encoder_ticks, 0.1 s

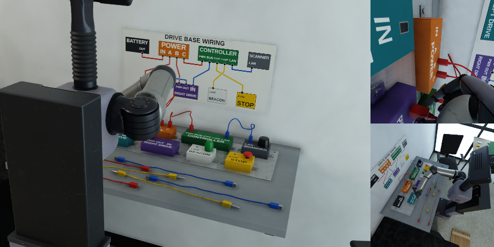R joints 101 -5 51 81 63 89 -103, 535 2 66, 3 -70 -71, 100 0 4, 11, tips 12 22 104, 13 56 105, 5 36 62, -8 34 55. Torso joints 772. Base. Camera -859 -579 735, 88 28 -38, 32 -95 5
3200,1989,2633,2970,2762,3065,881,11,12,22,104,13,56,105,5,36,62,-8,34,55,772,0,0,2048

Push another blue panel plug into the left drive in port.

3201,1971,2650,2967,2770,3074,897,14,12,19,104,12,59,105,5,36,61,-8,34,55,772,0,0,2048
